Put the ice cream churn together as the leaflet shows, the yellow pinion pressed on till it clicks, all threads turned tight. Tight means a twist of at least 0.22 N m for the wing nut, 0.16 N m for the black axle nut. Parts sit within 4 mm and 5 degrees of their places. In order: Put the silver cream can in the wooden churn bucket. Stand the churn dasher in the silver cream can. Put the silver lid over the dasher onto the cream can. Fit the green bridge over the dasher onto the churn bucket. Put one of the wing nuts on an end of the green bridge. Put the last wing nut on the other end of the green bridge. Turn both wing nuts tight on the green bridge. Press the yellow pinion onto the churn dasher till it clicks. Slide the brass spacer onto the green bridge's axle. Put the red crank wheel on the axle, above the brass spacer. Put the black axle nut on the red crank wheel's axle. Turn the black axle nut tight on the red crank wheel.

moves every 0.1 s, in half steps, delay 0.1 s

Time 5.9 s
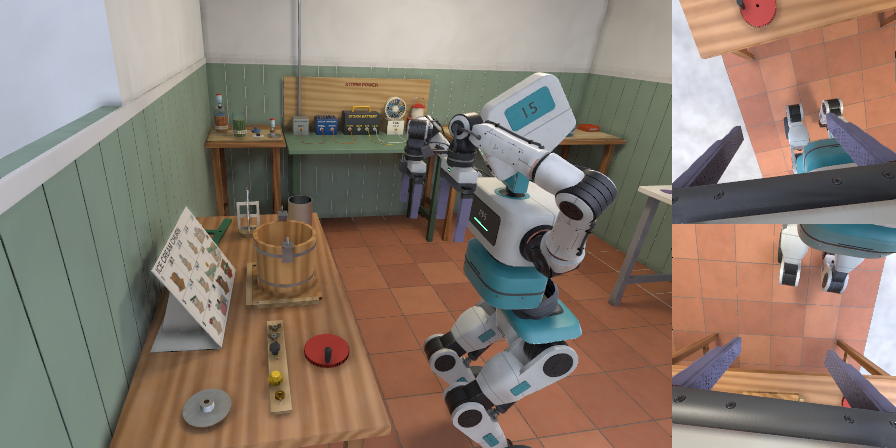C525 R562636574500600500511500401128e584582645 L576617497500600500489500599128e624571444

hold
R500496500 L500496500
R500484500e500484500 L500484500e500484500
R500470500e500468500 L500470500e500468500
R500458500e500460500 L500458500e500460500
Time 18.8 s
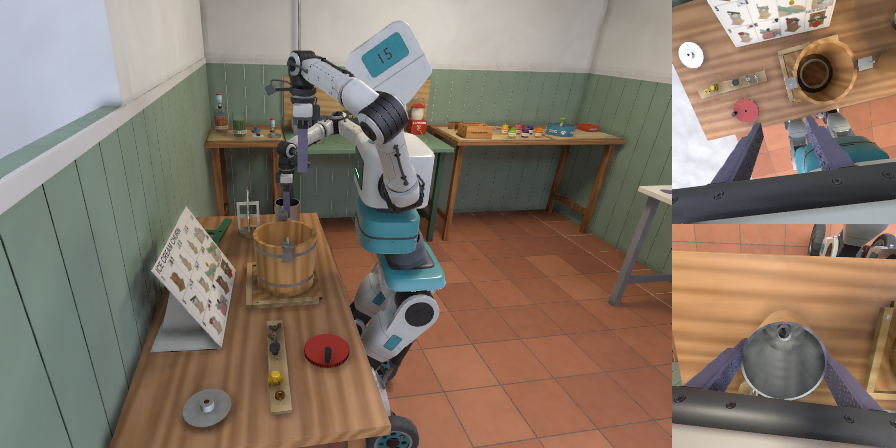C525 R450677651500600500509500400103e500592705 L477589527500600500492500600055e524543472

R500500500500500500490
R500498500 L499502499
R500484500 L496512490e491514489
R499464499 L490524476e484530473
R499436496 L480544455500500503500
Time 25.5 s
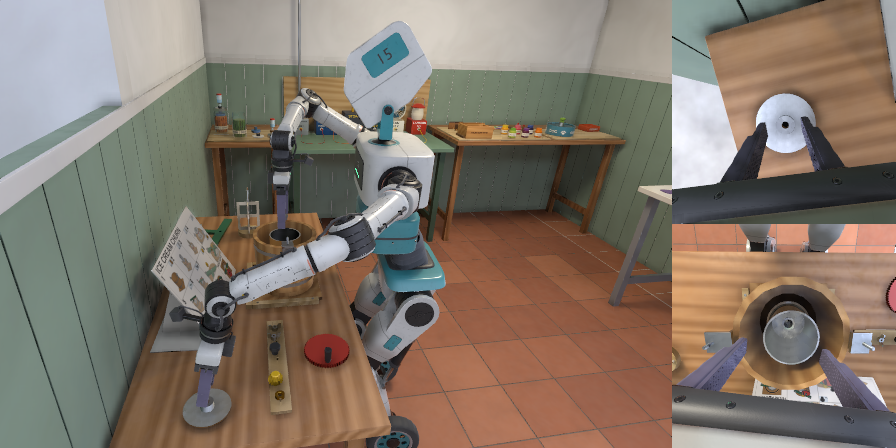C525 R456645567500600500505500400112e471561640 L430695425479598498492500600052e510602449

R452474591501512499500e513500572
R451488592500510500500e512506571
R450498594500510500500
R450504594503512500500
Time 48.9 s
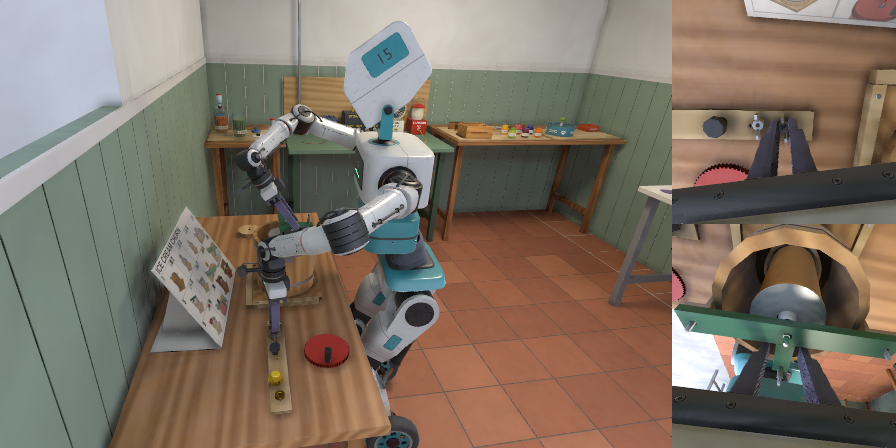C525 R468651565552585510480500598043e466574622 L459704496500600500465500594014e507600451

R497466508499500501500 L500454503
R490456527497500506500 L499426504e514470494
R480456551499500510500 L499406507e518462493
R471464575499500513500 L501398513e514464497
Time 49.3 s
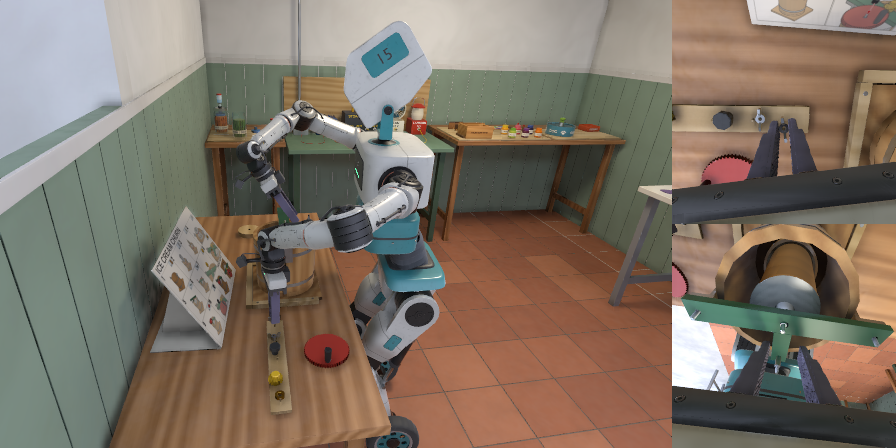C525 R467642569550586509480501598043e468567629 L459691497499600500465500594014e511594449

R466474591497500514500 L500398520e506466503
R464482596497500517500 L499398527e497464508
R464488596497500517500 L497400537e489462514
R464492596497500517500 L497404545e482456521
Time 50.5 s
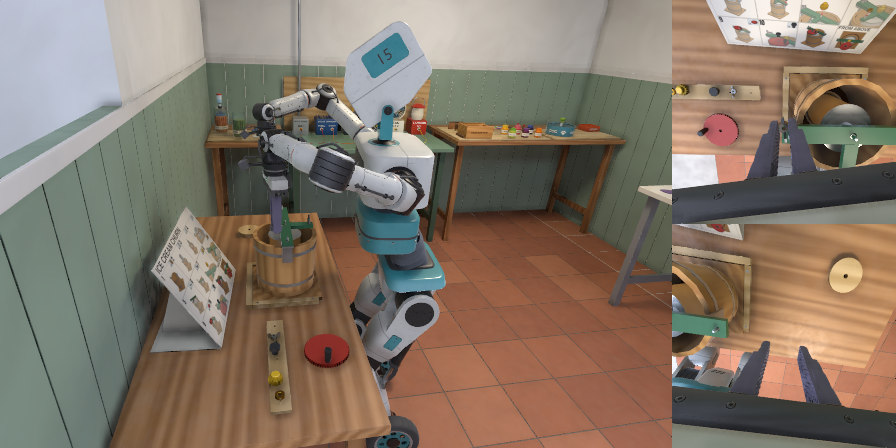C525 R442635631514599502480501598043e488564685 L457636534500600499465501594014e494567472

R464498594499500516500 L492478602e461472582
R465496589499500516500e536538552 L493484603e466476585
R472494574499500513500e527536541 L493490606e466484588
R482496550 L493498606e468492589
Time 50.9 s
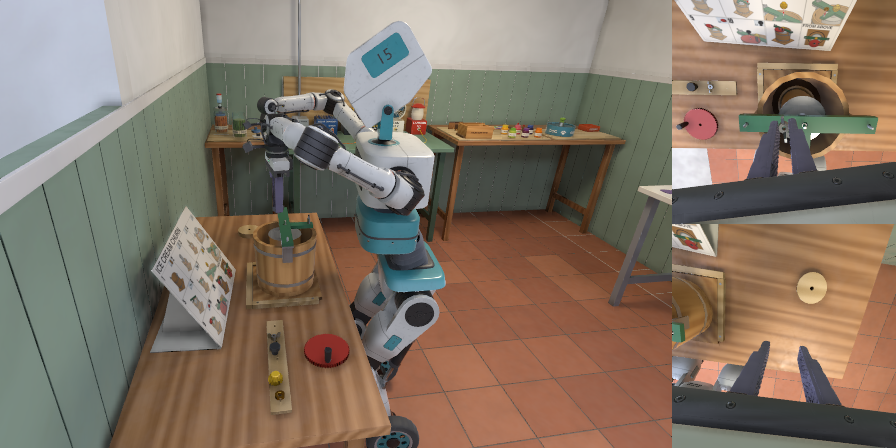C525 R435635649503600500480501598043e494570694 L455632554500600499465501594014e487563487

R489498526500500503500 L492506605e474498592
R496500510 L492512605
L492516602
L493524595
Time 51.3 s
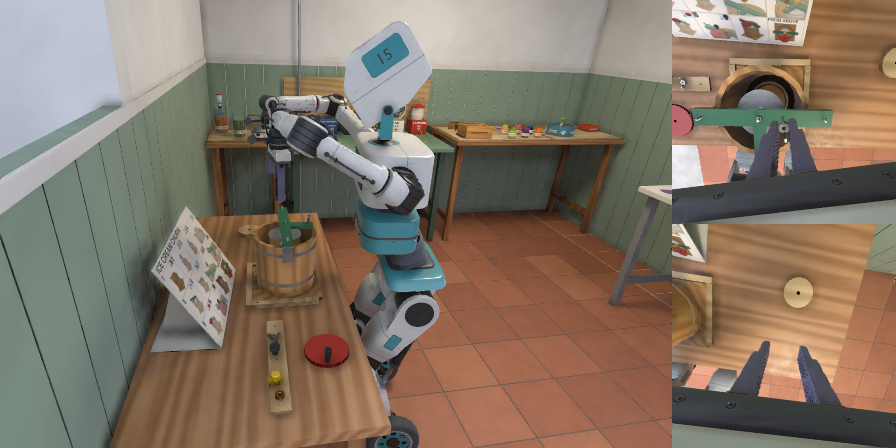C525 R433634657500600499480501598043e496573697 L454633578501600499465501594014e481562508

L495528574
L496524547
L497516523
L499508507
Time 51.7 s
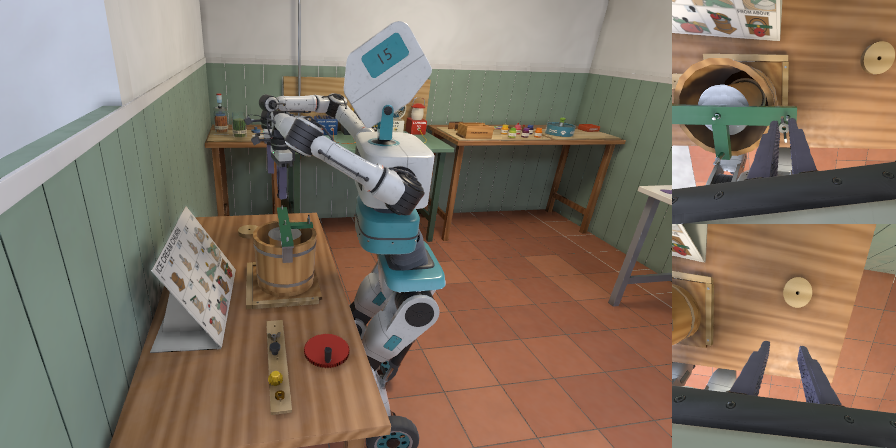C525 R433634657500600500480500598043e496573697 L453638595500600499465501594014e478567525

hold
hold
hold
L499516499e499502499
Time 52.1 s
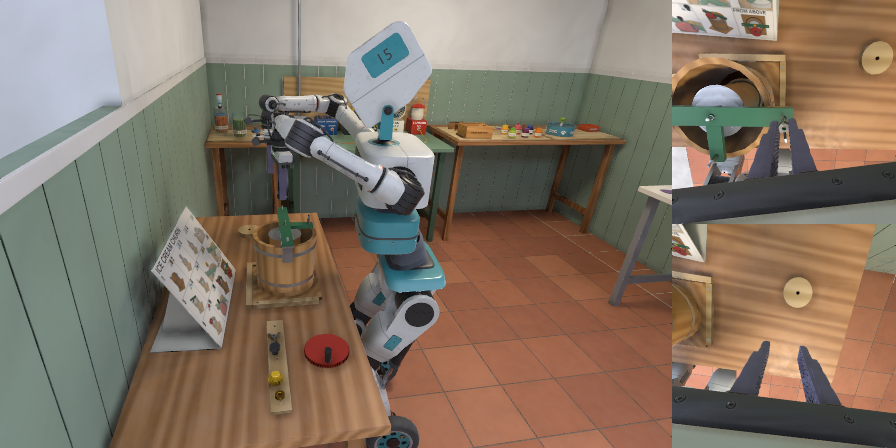C525 R433634657500600500480500598043e496573697 L453639595500600500465500594014e478567525

L497534497501500499500e494508497
R500500500 L497538497
L499532499500506500500
L500520500500546500500
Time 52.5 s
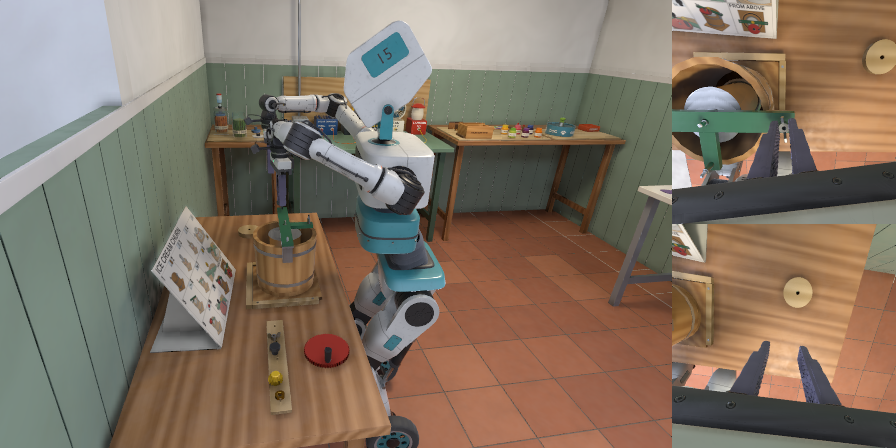C525 R433634657500600500480500598043e496572697 L452645595501600501466500594015e477569524

L500508500500588500500
L499502499500606500500e493520496
L499502499501602501500
L499502499501564501500
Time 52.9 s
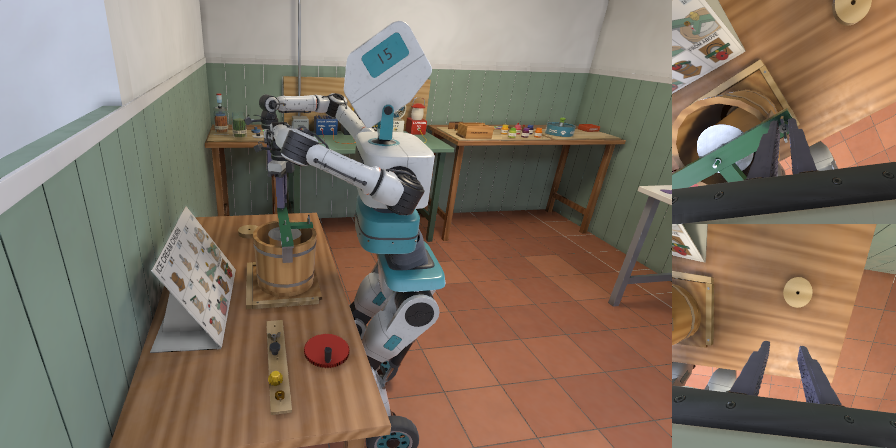C525 R433634657500600499480500598043e496573697 L452647595501600500536499593014e475574523

L499502499500522500500
hold
hold
L499502499500500500518
hold
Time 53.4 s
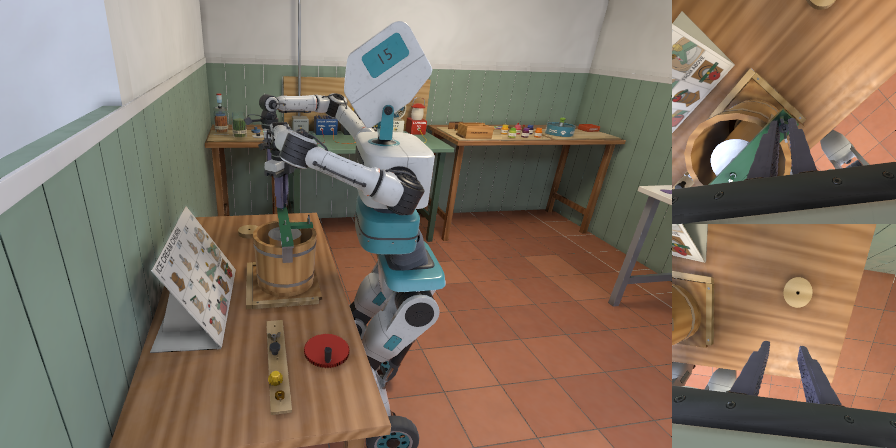C525 R433634657500600500480500598043e496573697 L452647595501600501545499589014e474575523

hold
hold
L500490500
L500476500
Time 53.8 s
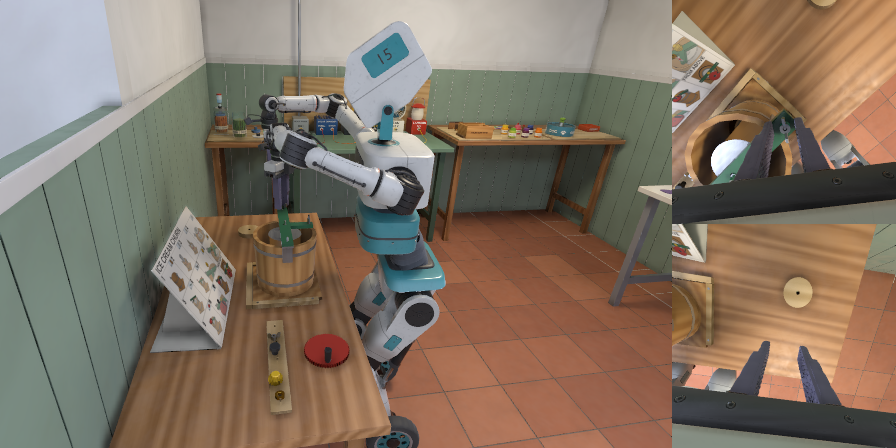C525 R433634657500600500480500598043e496573697 L452646595501600501545499589032e474575523

L501462490
L503452472500496500500e510470476
L505454446500492500500e512468450
L507464417500488500500e512474422
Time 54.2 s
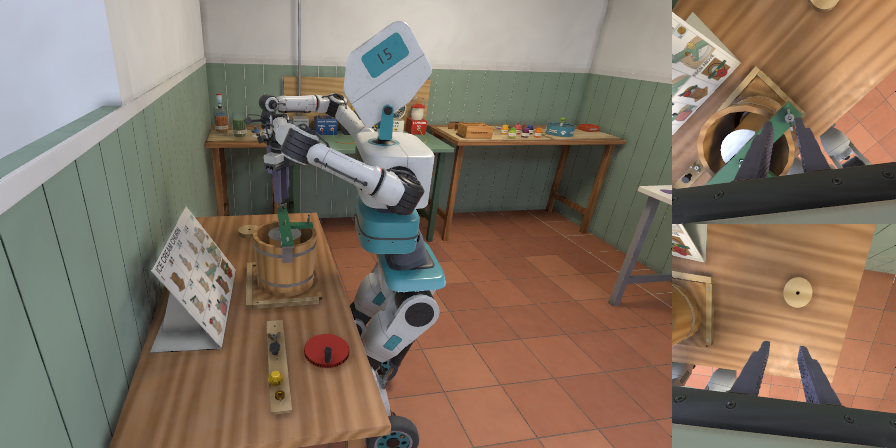C525 R433634657500600499480501598043e496573697 L453637589500600501543499590032e476570517

L505474398500486500500e517484404
L507484391499484499500e522490401
L509494391499484499500e526498402
L509502391499484499500e532504402
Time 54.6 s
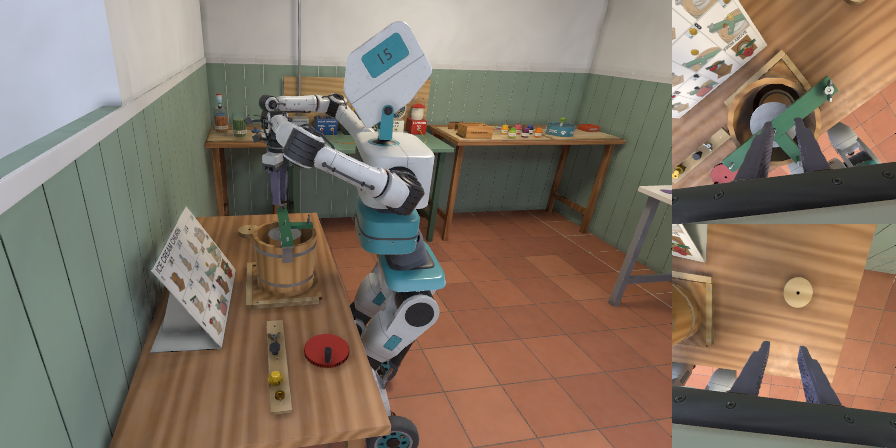C525 R433634657500600499480501598043e496573697 L454633568500600501533499594032e480567500

L508508390499484499500e536510406
L508512390499484499500e541514411
L507518391499484499500e545520415
L508524392499484499500e551524421
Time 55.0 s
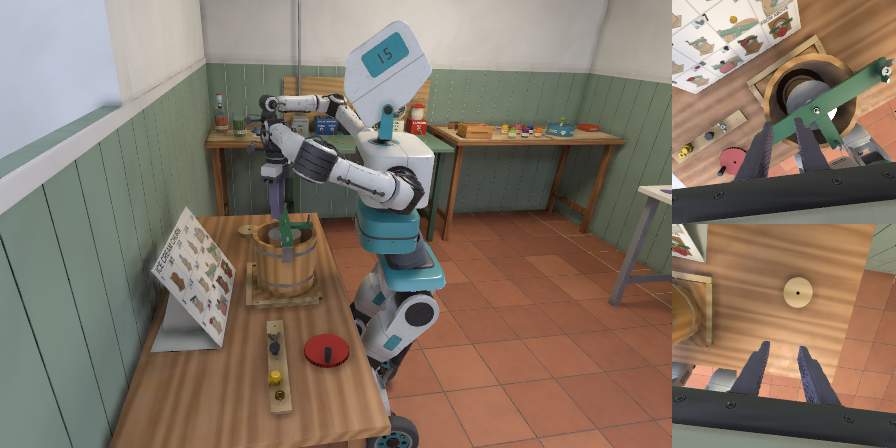C525 R433634657500600499480501598043e496572697 L456636541500600501520499598032e491570474

L508530395497484500500e552526428
L507536397497484500500
L507544400499484499500
L507550402500484500500
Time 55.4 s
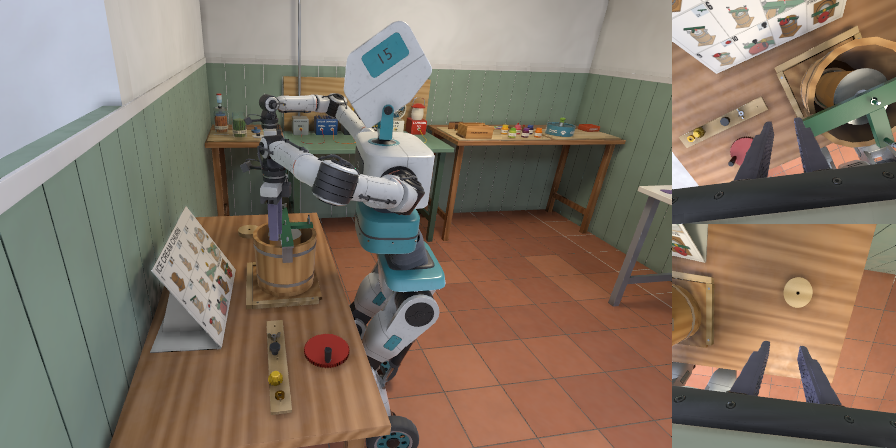C525 R433634657500600499480501598043e496572697 L458644518500600501508499600032e503578458

L507558408499484501500
L507566414497484500500
L505576421499486499500e545534469
L505584429500486500500
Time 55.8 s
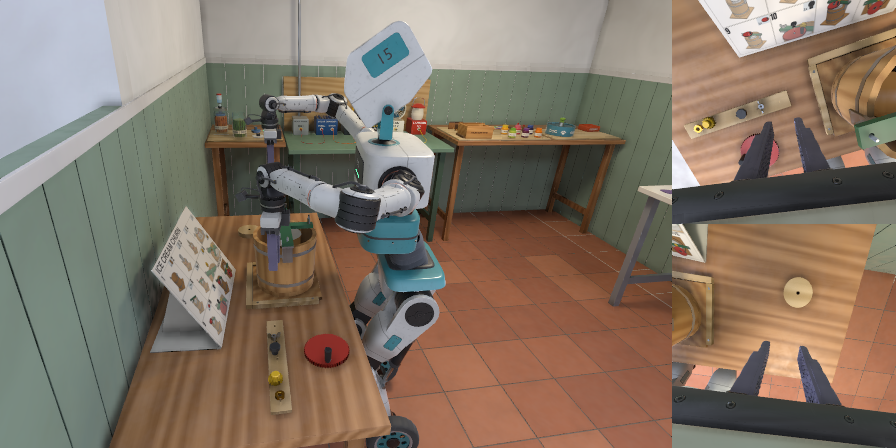C525 R433634657500600499480501598043e496572697 L459656501500600501497499600032e512586450

L504588442499484501500
L503596452497484500500
L501600465499484501500
L501598476500484500500
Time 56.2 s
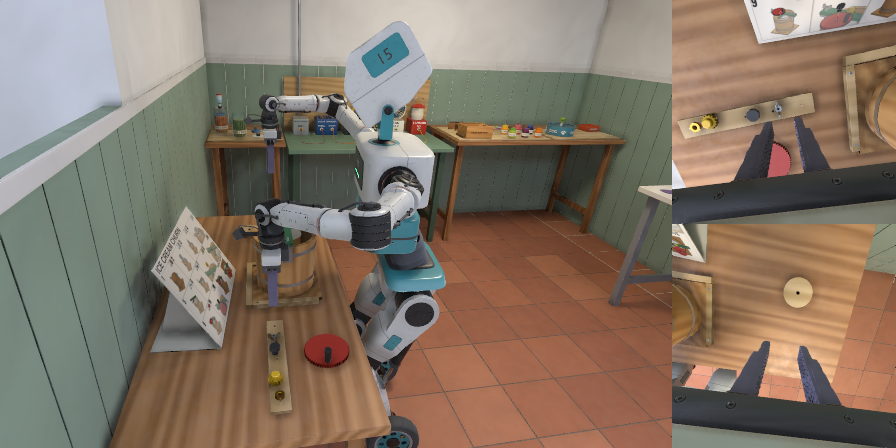C525 R433634657500600499480501598043e496572697 L460677489501600500485500599032e519594445

L500582486500488500500e489518503
L500558494499494501500
L500532500
hold
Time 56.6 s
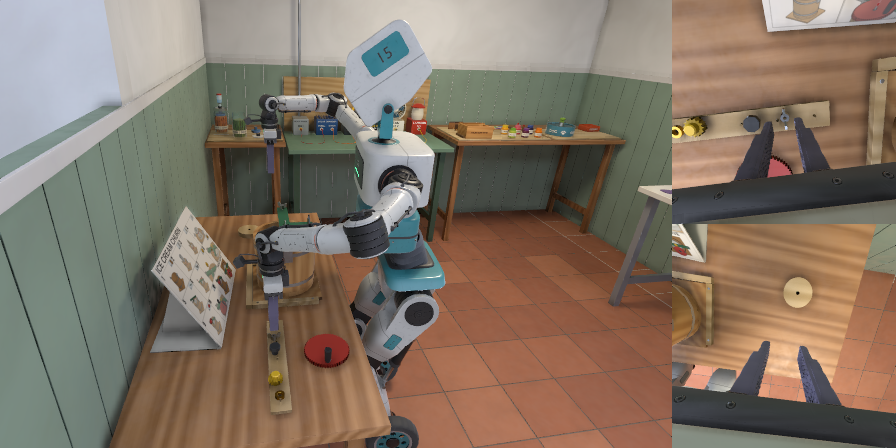C525 R433634657500600500480500598043e496572697 L460694486500600500478500598032e517599445

L500500500
hold
hold
L497518500
L496538501
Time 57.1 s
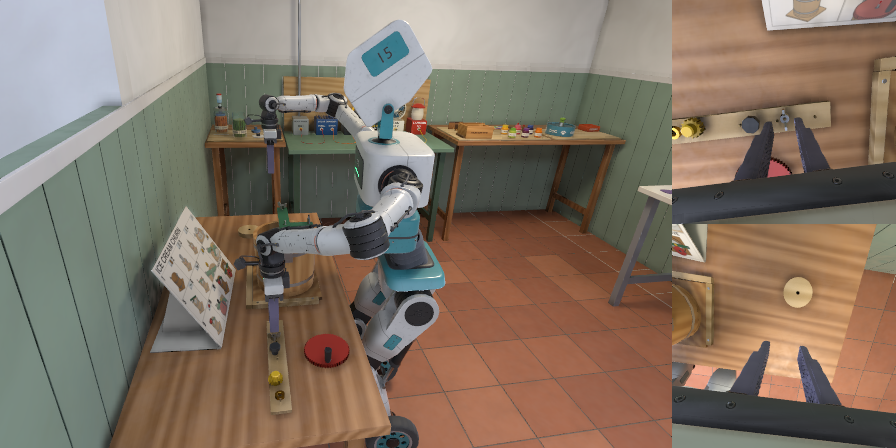C525 R433634657500600500480500598043e496572697 L460694486500600500478500598032e517599445

L499546501
L500542500
L500526500
L500508500
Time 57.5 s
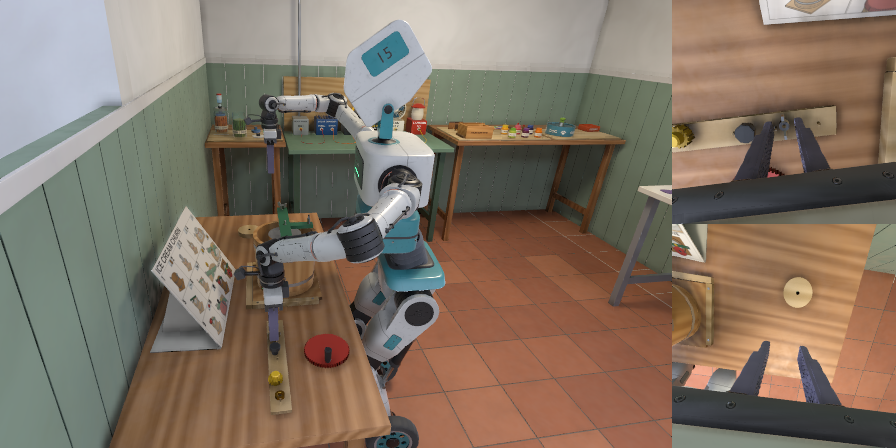C525 R433634657500600500480500598043e496572697 L460702486500600500478500598032e514602447

hold
hold
R500500500500500500491 L500498500500500500467
hold
L500500500
